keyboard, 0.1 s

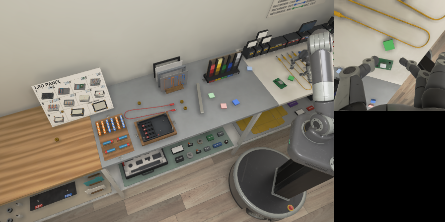R 946 1224 1143, -7 100 -1, 62 4 -78, 56, tips 0 -41 176, 30 125 157, 0 38 178, -30 123 159. Base. Camera 1334, 0 84 54, 100 0 0

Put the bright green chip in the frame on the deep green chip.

> f9 w1 q3 l1 x1
